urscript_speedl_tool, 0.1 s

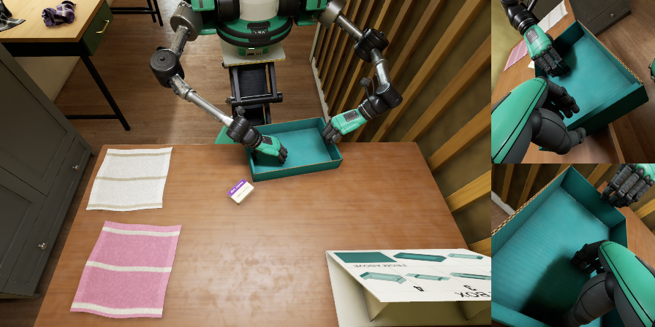R 83 757 524, 2 100 0, 99 -2 16, 77, tips 15 -2 122, 21 90 125, 4 89 125, -13 90 121, -27 92 108. L 317 703 575, -6 100 -1, 98 6 18, 24, tips 15 -27 124, 20 -66 125, 5 -65 125, -12 -66 121, -27 -69 109. Base. Camera 774, 0 84 55, 100 0 0

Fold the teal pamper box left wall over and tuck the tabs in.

speedl(in_tool([0.000, 0.000, 0.000, 0.00, 0.00, 0.00]), a=5) # right
rq_move(24) # right
set_thumb([0.000, 0.000, 0.000]) # right
set_index([0.000, 0.000, 0.000]) # right
set_middle([0.000, 0.000, 0.000]) # right
set_ring([0.000, 0.000, 0.000]) # right
set_little([0.000, 0.000, 0.000]) # right
speedl(in_tool([0.001, 0.040, -0.051, -0.17, 0.03, 0.00]), a=5) # left
rq_move(187) # left
set_thumb([0.000, 0.000, 0.000]) # left
set_index([0.000, 0.000, 0.000]) # left
set_middle([0.000, 0.000, 0.000]) # left
set_ring([0.000, 0.000, 0.000]) # left
set_little([0.000, 0.000, 0.000]) # left
set_base([0.000, 0.000, 0.00])
